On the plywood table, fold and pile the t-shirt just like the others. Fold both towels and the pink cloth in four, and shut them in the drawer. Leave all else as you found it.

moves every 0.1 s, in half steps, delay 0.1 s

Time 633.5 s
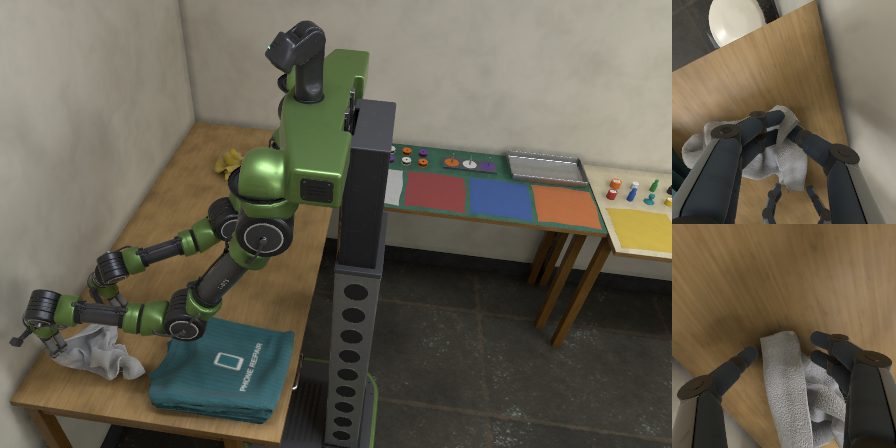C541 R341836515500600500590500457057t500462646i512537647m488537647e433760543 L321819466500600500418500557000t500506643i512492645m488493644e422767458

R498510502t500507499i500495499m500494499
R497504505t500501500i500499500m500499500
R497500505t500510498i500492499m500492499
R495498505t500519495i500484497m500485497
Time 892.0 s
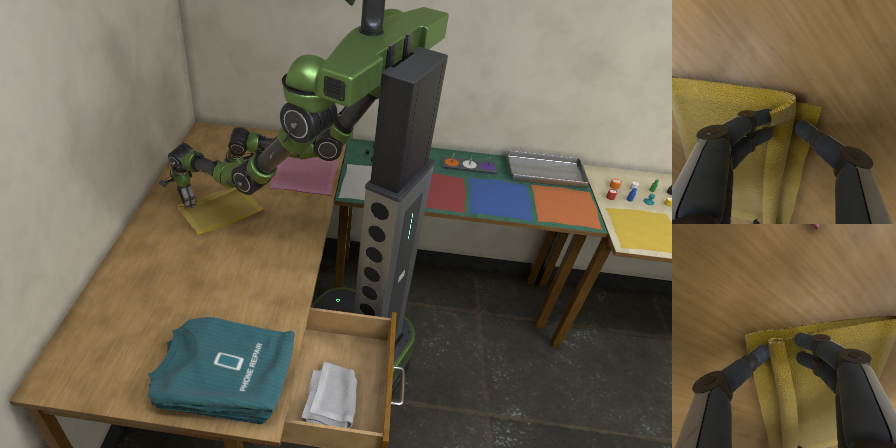C541 R417836684510599487558484420030t500474646i512521647m488522647e507769665 L369836653509599486442517580028t500523646i512479646m488478646e445761598

R497496507510500510500m500504500 L497496507512500508500t500504500i500496500
R497496507510500510500t500495500i500506500m500505500 L497496507512500510500t500506500i500494500m500494500
R497498507512500508500m500504500 L498496509512500510500t500503500m500496500
R495496507512500508500t500495500i500505500m500505500 L497498507512500508500t500505500i500494500m500494500
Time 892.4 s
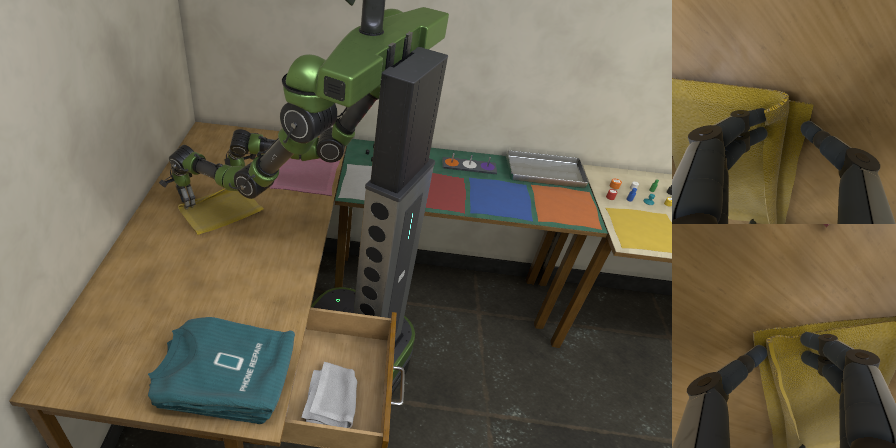C541 R416835685505600493558492419040t500471645i512528647m488528647e509770664 L368835655505600493441509581040t500529646i512472646m488472647e447764596

R495496507512500508500m500504500 L497498507510500508500i500496500m500496500
R495498507512500508500t500495500i500506500m500506500 L495496507510500508500t500506500i500494500m500494500
R497498507512498508500i500504500m500504500 L497496507510500510500t500504500i500496500m500496500
R497498507512500508500t500494500i500506500m500506500 L497496507512500508500t500506500i500494500m500494500
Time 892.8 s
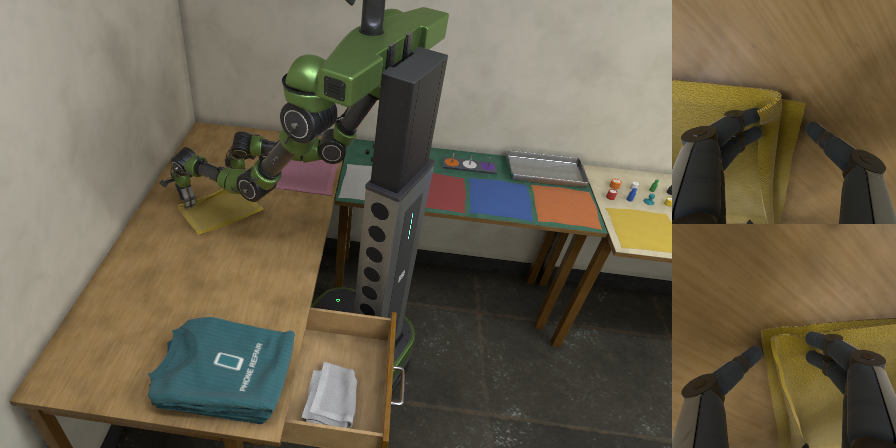C541 R414835687501600500559500419050t500466645i512533647m488533647e511771663 L367835656500600499441501581051t500534646i512467646m488467647e449765595

R497498507510500508500t500496500 L497498507512500508500t500504500i500496500m500496500
R499498506507500507500
hold
R500498502
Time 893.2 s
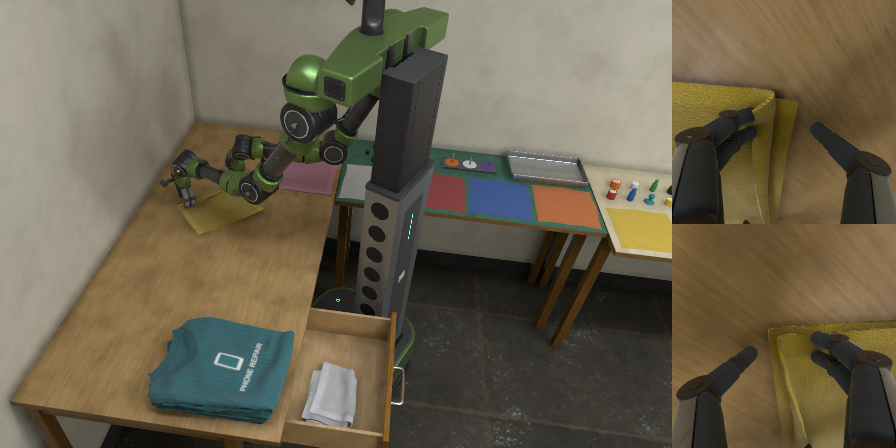C541 R414835688497600505559506419059t500461645i512538647m488538647e512772663 L366835657496600504441494581059t500539646i512462646m488462646e450766593

hold
hold
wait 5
R499498504 L500494500502500502500
R495498507502500502500 L500490500505500503500
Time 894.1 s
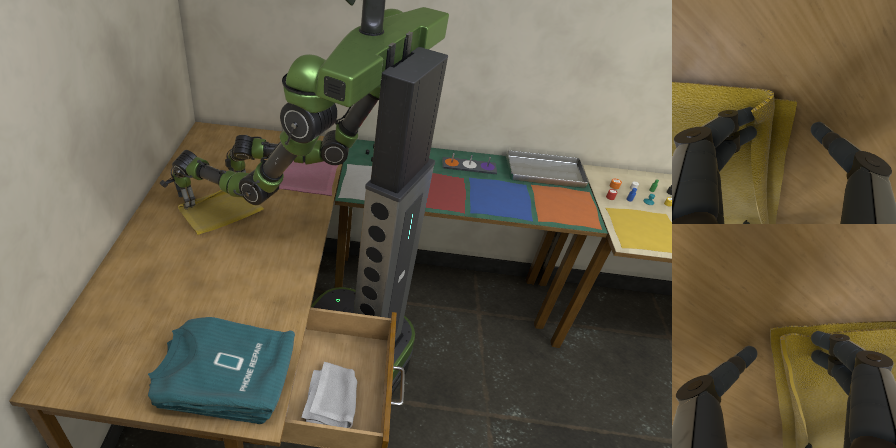C541 R413835688496600505559507419059t500461645i512538647m488538647e512771663 L366835657496600505441494581060t500539646i512462646m488462646e450766593

R492496512 L498486500507500505500
R492496512 L498486500507500505500
R491496514502500502500 L496486503507500507500
R491498514 L495488505507500507500
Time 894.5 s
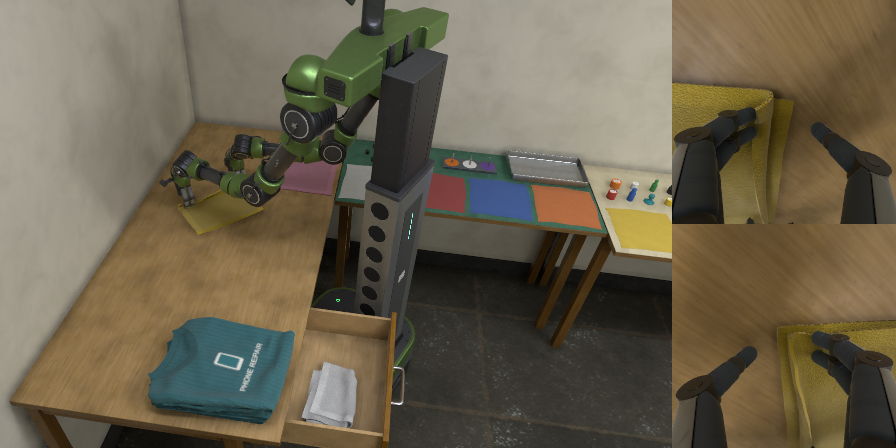C541 R412834690496600507559508419059t500461645i512538647m488538647e510771663 L365833657494599509442489580060t500539646i512462646m488462646e452768592

R489498515502500502500 L493490507
R489498515502500502500 L492492512505500503500
R489498515503500504500 L491492516505500503500
R487498517 L489494518
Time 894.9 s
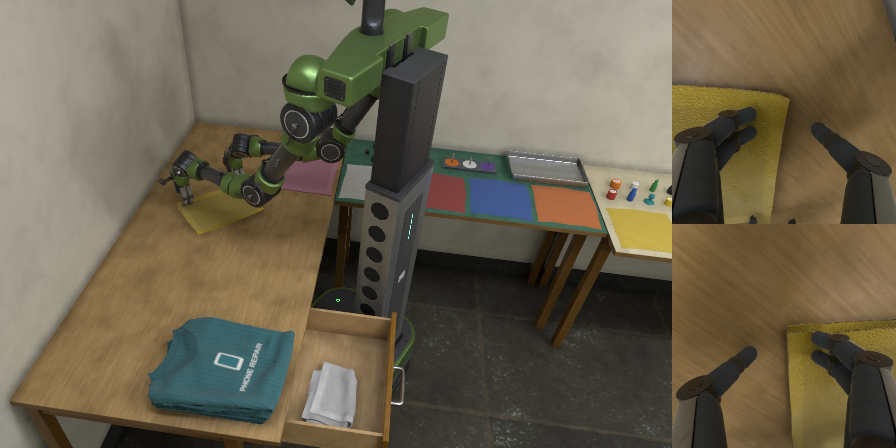C541 R410834692495600508559509419059t500461645i512538647m488538647e509770664 L364832659491599511442486580060t500539646i512462646m488462646e451767592

R487498517503500504500 L490496520505500503500
R487500517 L488498521
R487500517505500503500 L489500518505500503500
R487500517 L489504518503500504500
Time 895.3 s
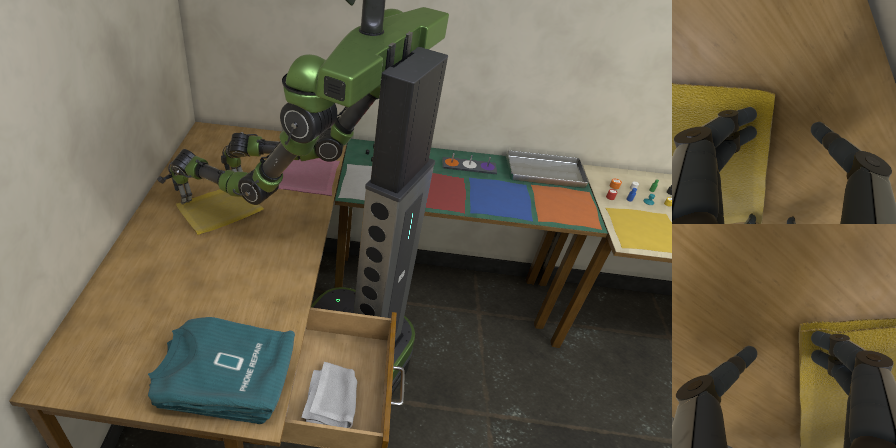C541 R408835695494599509558511420059t500461645i512538647m488538647e507769665 L362832662490599513442483580060t500539646i512462646m488462646e450766593

R487500519505500503500 L489506517503500504500
R487498519505500503500 L487508519503500504500
R486500521505500503500 L487508519505500503500
R486498521505500503500 L488506521505500505500
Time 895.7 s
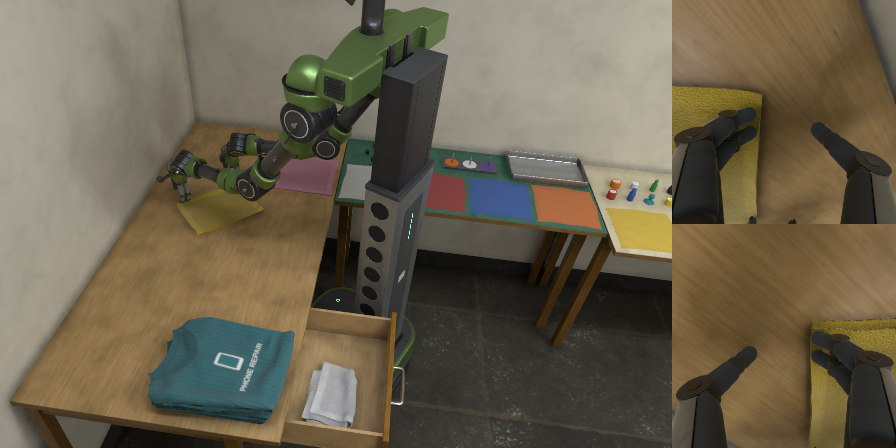C541 R405835698492599512558514420060t500461645i512538647m488538647e504767666 L359833665488598515442481579060t500539646i512462646m488462646e447764596

R487498519 L489504518507500505500
R493498514503500504500 L491504516505500505500
R495496507
R499494504 L497496507
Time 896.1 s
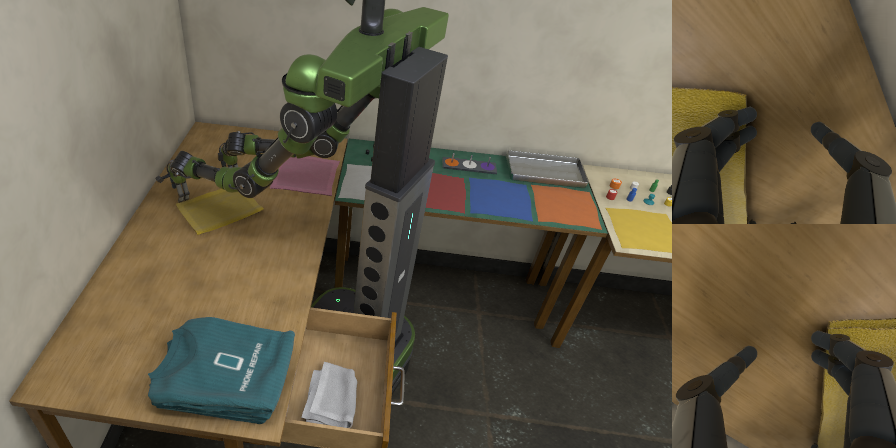C541 R403835701491599513558516420060t500461645i512538647m488538647e503766667 L357834668486597518443477579060t500539646i512462646m488462646e445762597

R500488502 L501492504
R502484502 L500486502
R502482502 L502482502
R502478502 L502478500
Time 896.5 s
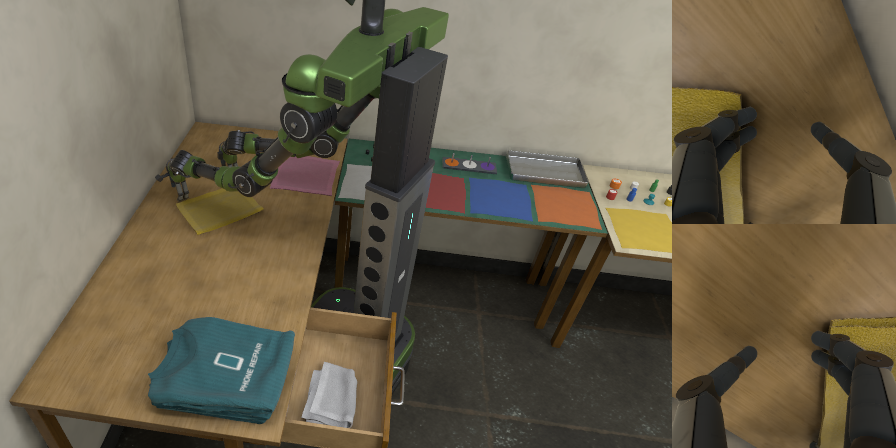C541 R402833701490599514558517420060t500461645i512538647m488538647e503767667 L357833669486597518443477579060t500539646i512462646m488462646e445762598

R502476502 L502476500
R502474500 L502474500
R502472500 L502472500
R502472500 L502470500
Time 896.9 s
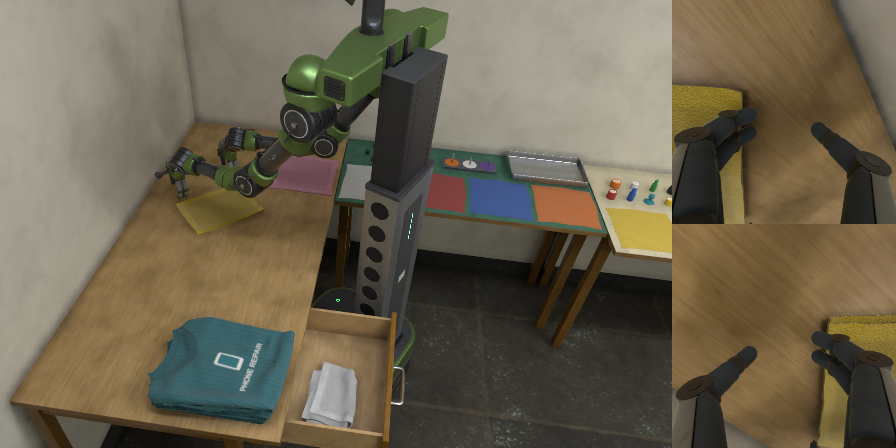C541 R402830702490599514558517420060t500461645i512538647m488538647e503767667 L357830669486597518443477579060t500539646i512462646m488462646e446762597

R502472500 L502468500
R502472500 L502470500
R502480500 L502476500
hold
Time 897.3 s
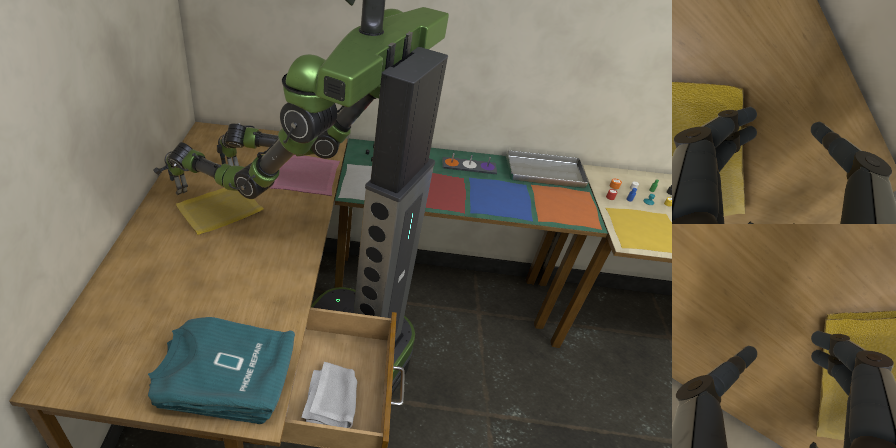C541 R402825701490599514558517420060t500461645i512538647m488538647e504767667 L357825669486597518443477579060t500539646i512462646m488462646e446763597

hold
hold
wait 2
R500484510501502504500 L503482505503502504500
R500470518501502506500m500499500 L506466509504502507500
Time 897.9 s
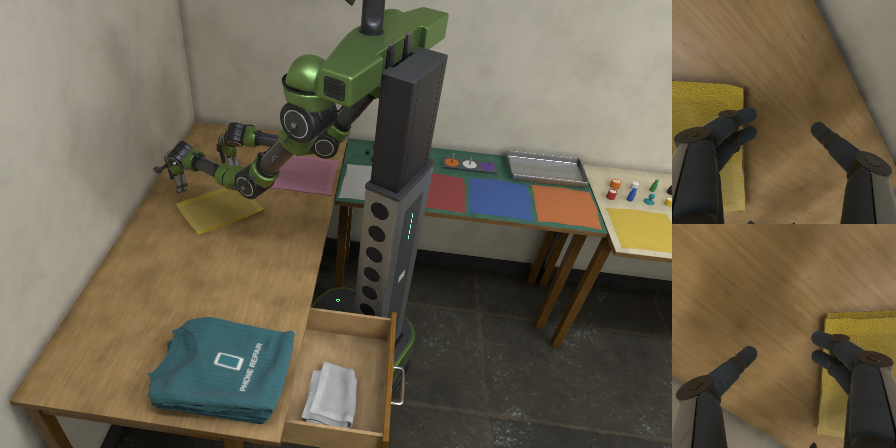C541 R402825701490599514558517420060t500461645i512538647m488538647e504767667 L357824669486597518443477579060t500539646i512462646m488462646e447763597

R497460527502504508500 L506454517504504511500
R494460530502506510500 L506452521504504511500
R492462532502506510500 L505454525506504511500
R492466532502506508500i500499500 L507458525506504509500t500499500i500501500m500501500
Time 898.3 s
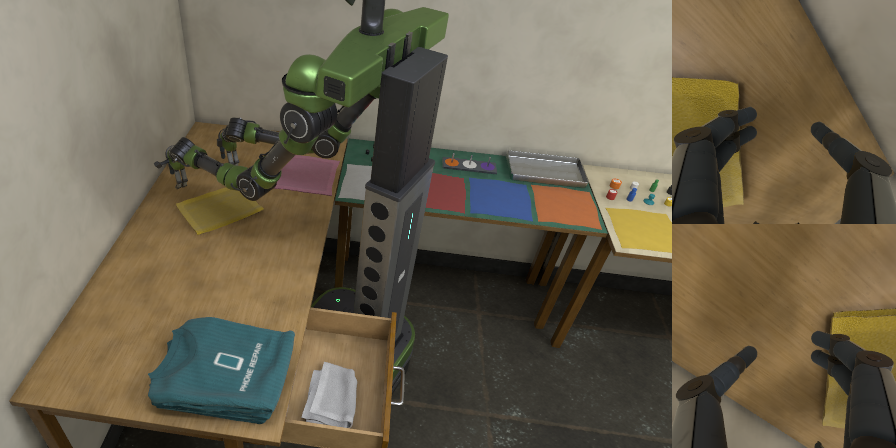C541 R402820705487598514556519419059t500461645i512538647m488538647e504767668 L357818671481596521446472579060t500539646i512462646m488462646e448764596

R492466532500506508500 L507460523504506509500
R490466531498510511500 L506460519502508512500
R487468525491514516500 L503462514497512517500
R484470520486520521500t500501500i500499500m500499500 L500464508490516522500
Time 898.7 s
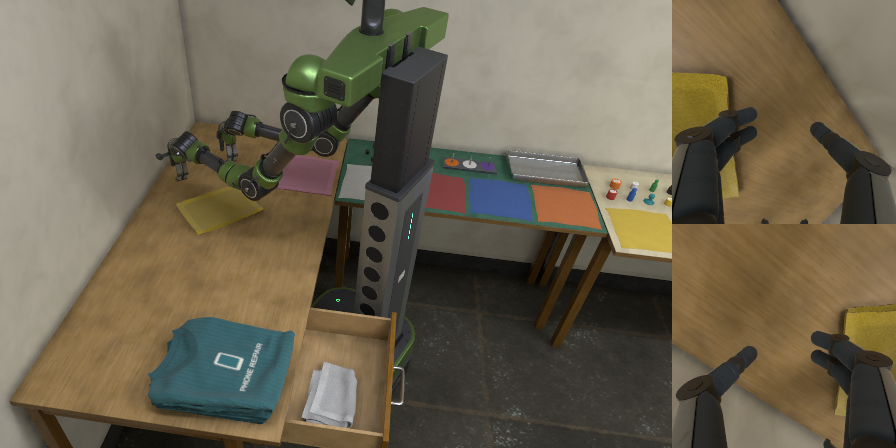C541 R399814711482597515551522417059t500461645i512537647m488537647e503766670 L358811675476594524451467580058t500538646i512463646m488463647e450765597

R481470516482524524500 L497464505485518526500
R480470514481526526500 L496464503483520528500
R478468515479526527500 L496464503482520530500
R478468515479526529500t500501500i500499500m500499500 L496464503482522530500t500499500
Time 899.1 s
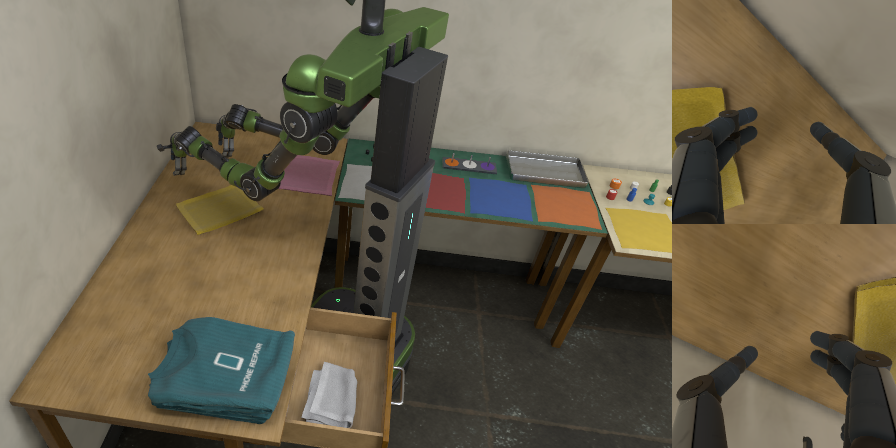C541 R396809713471595509536520409058t500462645i512537647m488537647e503766672 L357806676465592520464467587058t500538646i512463646m488463647e452766597

R479466517477526529500 L496464503480522531500m500501500
R481466516477526529500 L496464503480522531500
R481464518477526527500 L496462503480522531500
R482464520477528527500 L496462503480522531500t500499500
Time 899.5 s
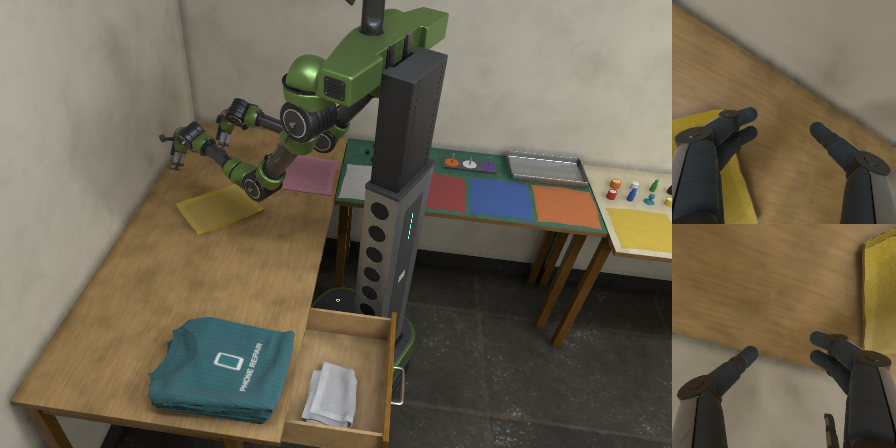C541 R392804716456590502520512403057t500463645i512536647m488536647e502765674 L356800677452586515480473594057t500537646i512463646m488463647e453766597

R480464522477528527500 L497460505480522531500i500501500
R482464522477528529500 L499462504478522531500
R482462522475528529500 L499460506478522531500
R484460524475530529500t500501500i500499500m500499500 L499460506478522531500t500499500
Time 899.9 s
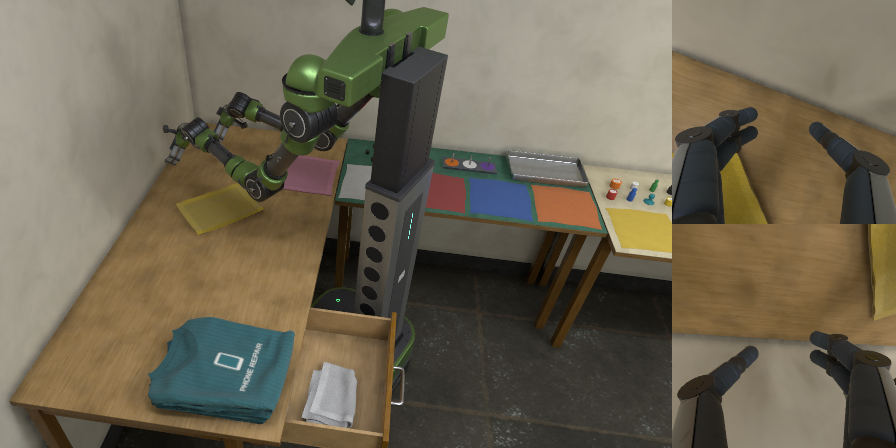C541 R388798719443582499503501400056t500463645i512536647m488536647e502765676 L354794677439578512496482598056t500537646i512463647m488463647e455767598

R483460526475530529500 L500458508478522531500t500500499i500501500m500501500
R485460527475530529500 L502458508476522531500t500500499
R486460529475530529500 L502458510476522533500t500501500
R488458529475530529500 L502456510476522533500t500500501
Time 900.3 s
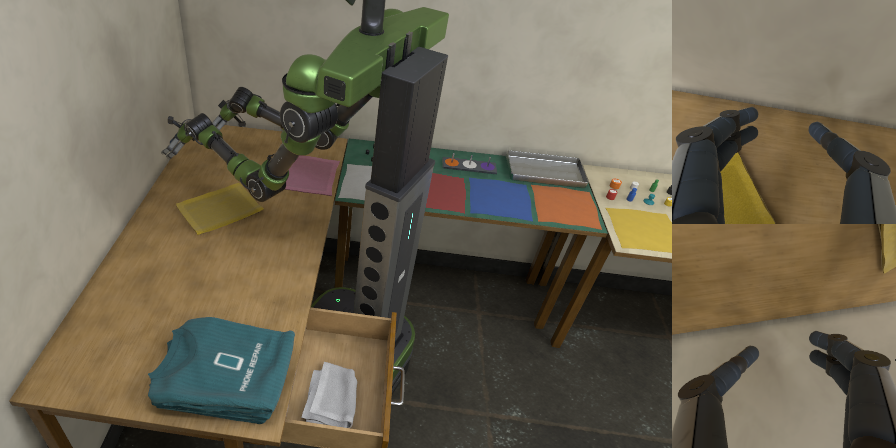C541 R385792724430572499488486402055t500463646i512536647m488536647e502764678 L354787679428568511510496599056t500537645i512464647m488464647e456767598

R490458531475530529500 L504456509476522533500i500501500m500501500
R490458531473530530500 L504456511474524532500t500499500
R492458532473530530500 L507458513474524532500
R495458534473530530500t500501500i500499500m500499500 L507458515474524532500t500499500
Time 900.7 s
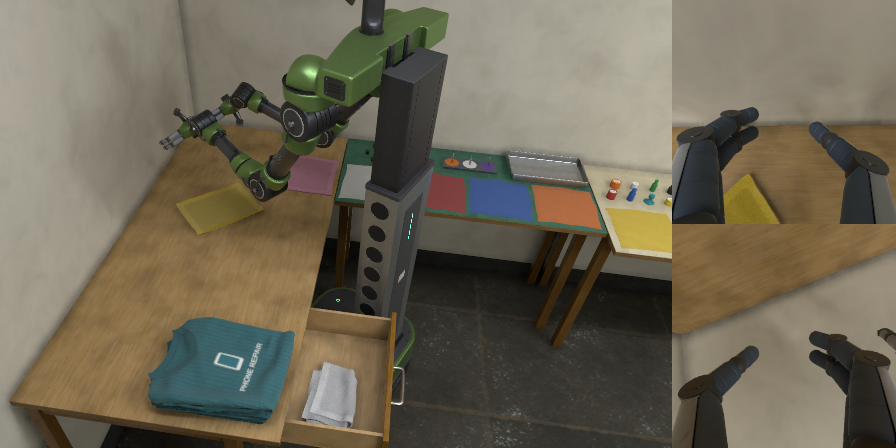C541 R382785729419559502475469408055t500463646i512536647m488536647e502764680 L354780681418555512522512597055t500536646i512465647m488465647e457768599

R497460535473530528500 L509458514474524532500
R497460537473532528500 L511458516474524532500
R499462537473532528500 L513460516474524532500
R501462536473532528500t500501500i500499500m500499500 L514460518474524534500t500499500
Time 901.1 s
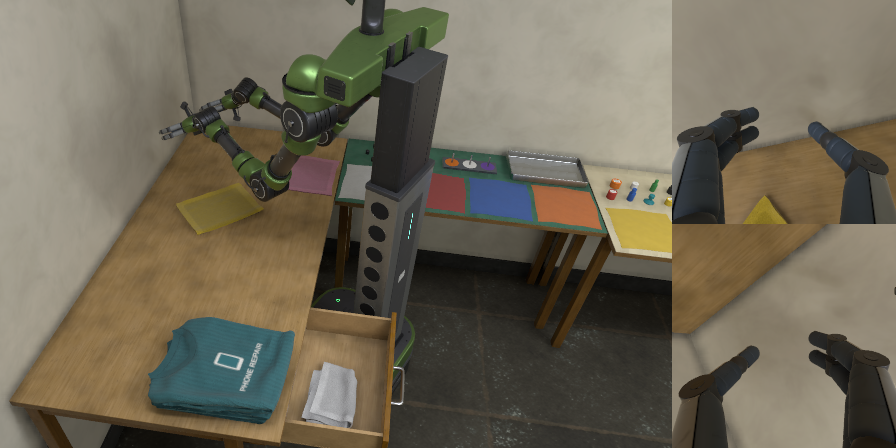C541 R381778735412546509466451419054t500464646i512535647m488535647e502763681 L355773683411542516531531590054t500536646i512465647m488465647e459768599

R503462536471532530500 L516460519474524534500t500500499i500501500m500501500
R504462538471532530500 L516462519472524532500t500500499
R506464540471532528500 L518462521472524532500t500501500
R508466539471532528500 L518464521472524532500t500500501
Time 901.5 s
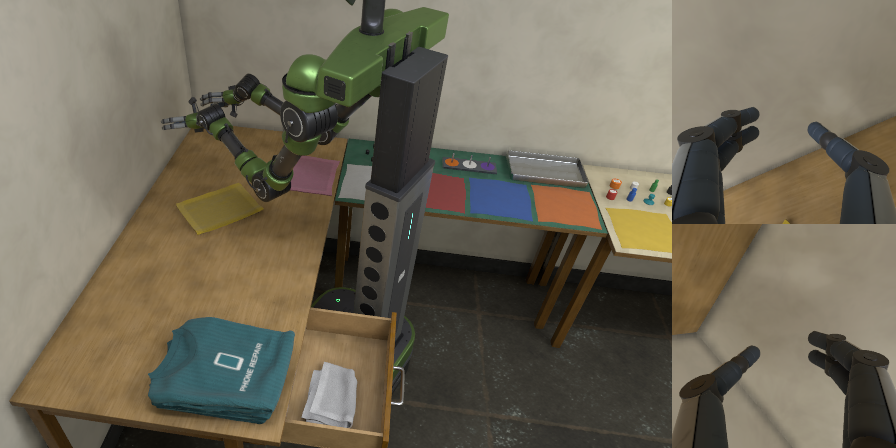C541 R381772741408533519463434435053t500465646i512534647m488534647e502763683 L357767687407528524535550579053t500535645i512465647m488465647e460768600

R510468539471532528500 L521466522472524532500i500501500m500501500
R512470538471532528500 L523466524472524532500t500499500
R514472538471532526500 L523468524472524532500
R514474538471532526500t500501500i500499500m500499500 L525470523471526530500t500498500m500501500
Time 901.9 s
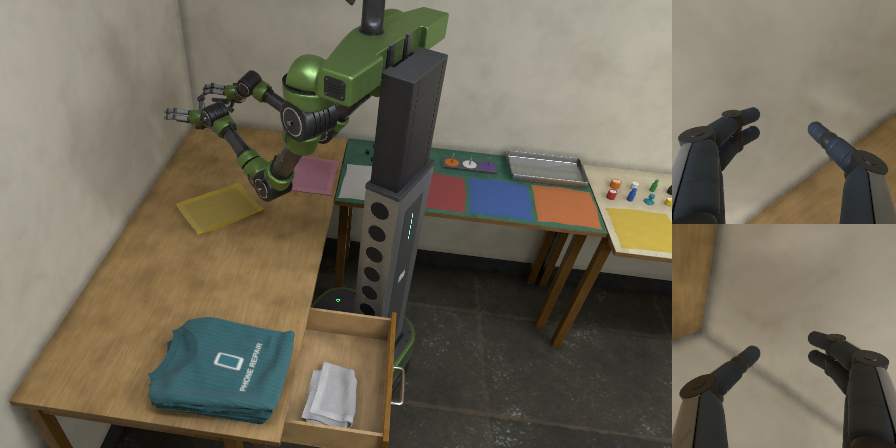C541 R383767748408523531464419454053t500465646i512534647m488534647e502762685 L360761691407516533534568565052t500535646i512466647m488466647e461769600

R515478536471532526500 L527474523471526530500t500499500
R517480535471532526500 L529476525471526530500
R519482535470532524500 L529478525471526530500t500501500
R521484534470532524500 L529480525469526531500t500501500i500501500
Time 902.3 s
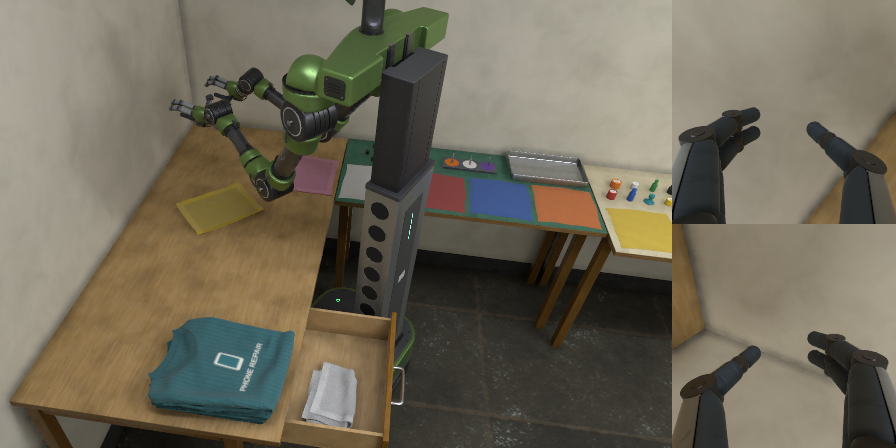C541 R384764754411517543470409472051t500465646i512534647m488534647e502762686 L364757695410507543530581550051t500534646i512466647m488466647e462769600

R521486533468532525500 L531482524469526531500t500500499
R520490529470530524500 L531486522471524528500t500499500
R516492519479522517500 L524490516480518520500
hold
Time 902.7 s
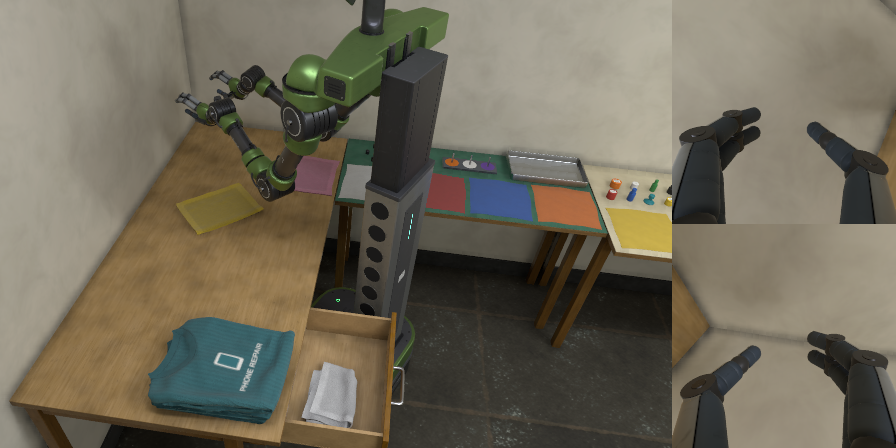C541 R388762761419513557481402495051t500465646i512534647m488534647e502762687 L369754700417500556520593529051t500534645i512466647m488466647e463769601

hold
R502498500 Lt500501500
L502498498
hold
hold
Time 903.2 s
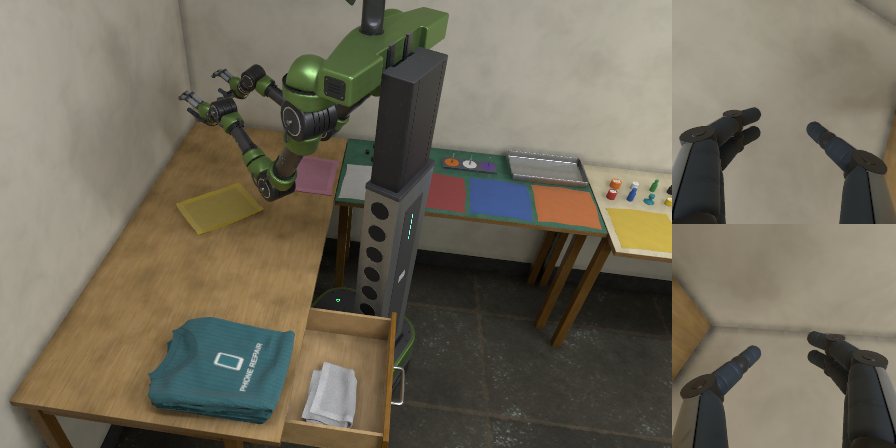C541 R389762762420513559483402499051t500465646i512534647m488534647e502762687 L370754701419499559518595526051t500534645i512467647m488466647e463769601

R502498498
R501498496
L501498496
R499498496
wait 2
R502498498
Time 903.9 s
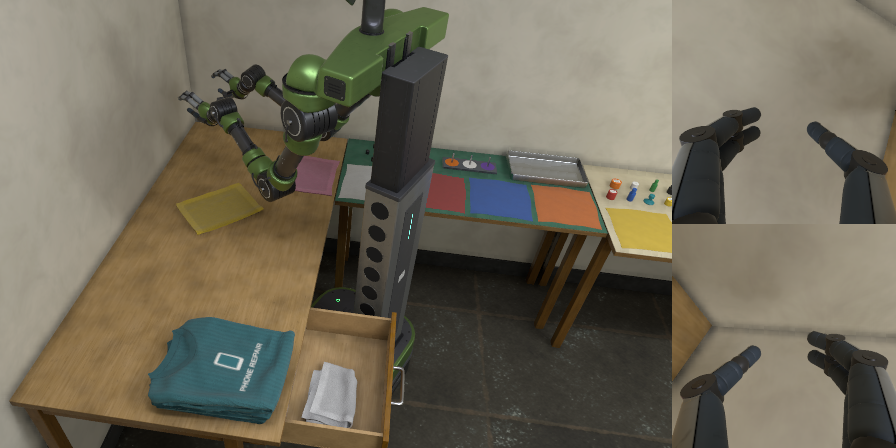C541 R389762761420513559483402499051t500465646i512534647m488534647e502762687 L370754700419499559518595526051t500534645i512467647m488466647e463769600

hold
R507498503495506505500 L507496503495504505500
R513496512484516511500 L518494511484512513500
R518498519475524517500t500501500i500499500m500499500 L528494517476520521500t500499500m500501500
R523498522469528520500 L535496520471524526500
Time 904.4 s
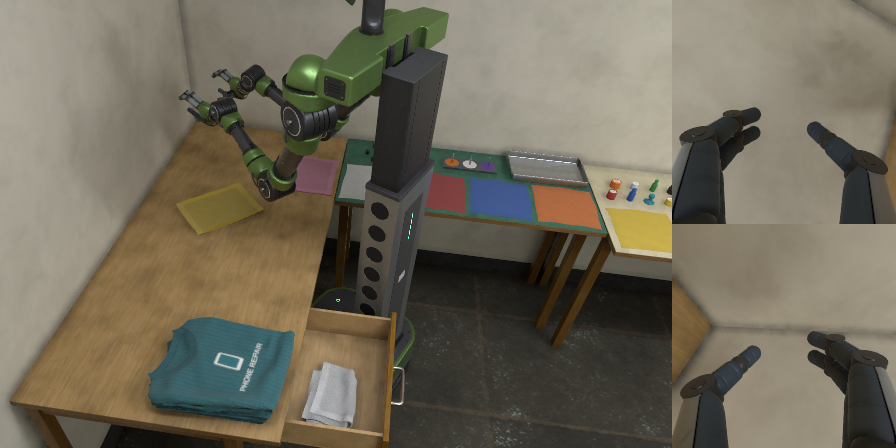C541 R390761762423513562486401504051t500465646i512534647m488534647e502762687 L372754701421499561515597521051t500534645i512467647m488466647e464769601

R525500522470530522500 L535498521469526527500
R524502520468532523500 L537500521469526527500
R526506517467532521500 L537502519469526527500i500501500
R526508515467532519500 L538504517469526527500
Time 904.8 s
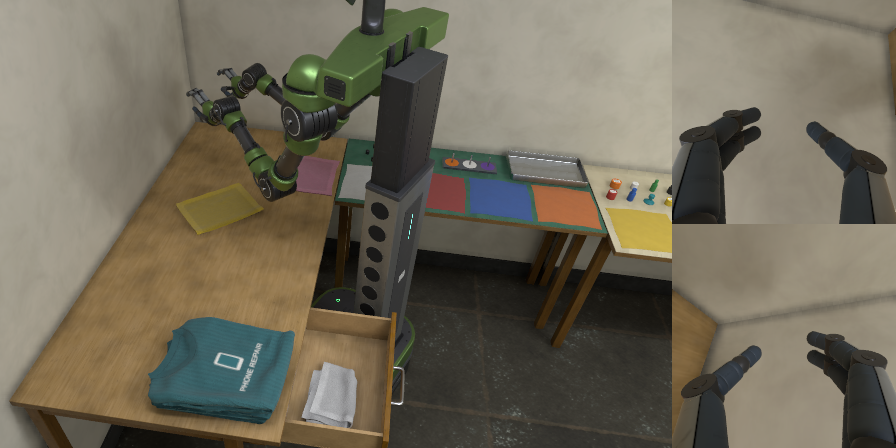C541 R393762766432516572501403522050t500466646i512533647m488533647e502761688 L377753705431499572502600503050t500534646i512467647m488467647e465769601

R525510513467532519500 L538508515468526525500
R524512509467532519500 L538510515468528525500
R524516505467532519500t500501500i500499500m500499500 L537514513468528523500t500499500i500501500m500501500
R523518503467530517500 L537516511468528523500
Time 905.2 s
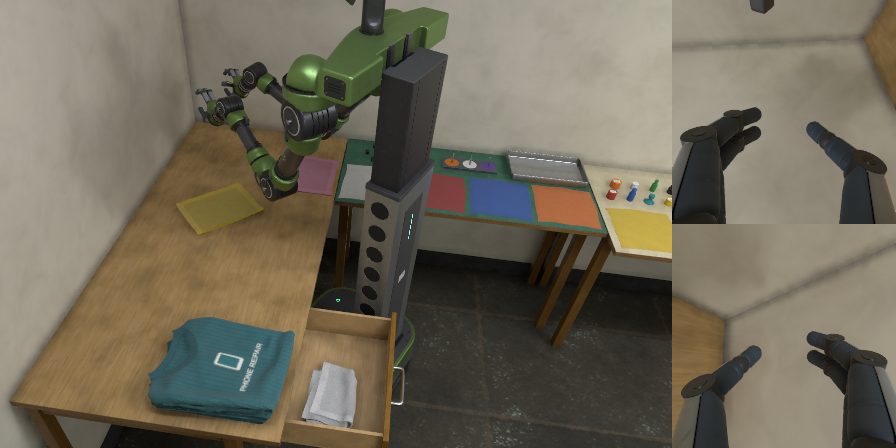C541 R397764769444524579516409539050t500466646i512533647m488533647e502761689 L383755708442504582487598486050t500534646i512467647m488467647e466770601

R522518500467530517500 L537518509468526523500
R522520498466530515500 L537520509468526523500
R524520495466530515500i500499500m500499500 L536522507468526523500m500501500
R523522493466530515500 L535522503467528521500
